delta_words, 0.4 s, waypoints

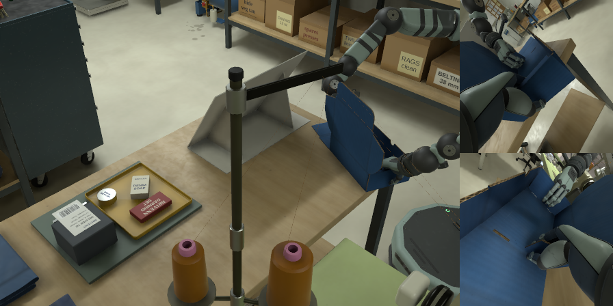R 370 975 1298, 7 100 0, 18 -1 -98, 0, tips 12 33 103, 17 42 103, 3 44 103, -11 46 101. L 468 967 1101, -3 100 7, 43 8 -90, 18, tips 13 -35 102, 17 -65 107, 3 -66 104, -10 -72 102. Base. Camera 1808, -1 61 79, 100 1 0

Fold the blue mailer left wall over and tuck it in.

R right 2 down 22 away 4 tipright 1t505530483i499486492m501494497r500497499 L left 2 away 2 tipaway 12 tipleft 5 close 18t503469485i500515496m500519495r500503500 B500500500
